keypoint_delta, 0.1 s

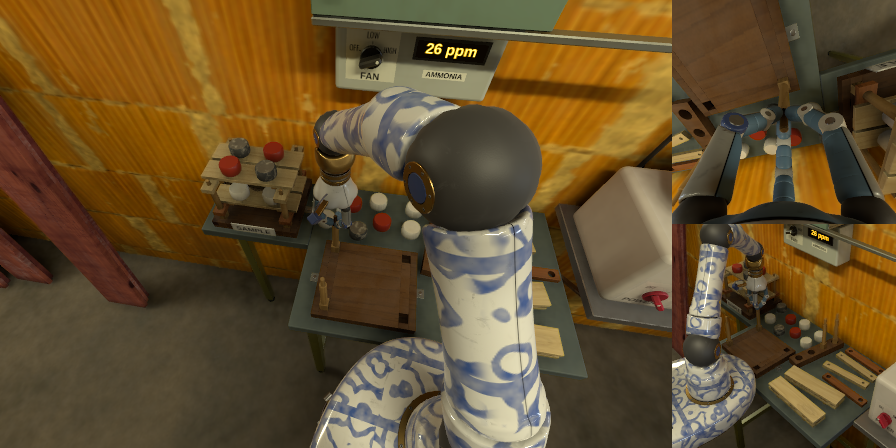R -1 598 430, 0 100 0, -55 0 84, 4, tips 0 -10 146, 9 5 146, -8 4 146. Base. Head 18 55. Camera 1556, 0 82 57, 100 0 0

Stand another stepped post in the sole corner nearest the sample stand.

R500501500503500496498501503t500498500i502501500m498501500 B500500500
